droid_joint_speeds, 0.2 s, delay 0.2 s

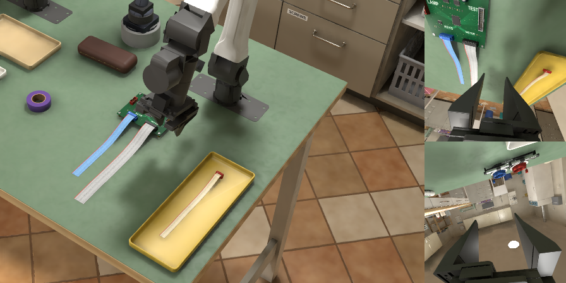R joints -9 -47 159 -4 76 0, 353 -304 134, 95 10 -30, -8 99 8, 75. L joints -1 -14 126 52 85 0, 289 290 80, 28 -8 -96, 0 100 -8, 42. Camera 1180 862 1148, -61 -32 -72, -53 84 8

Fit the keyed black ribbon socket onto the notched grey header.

[0.00, 0.00, 0.00, 0.00, 0.00, 0.00, 0.00, 0.70, 0.10, 0.09, 0.01, 0.24, 0.66, 0.44]
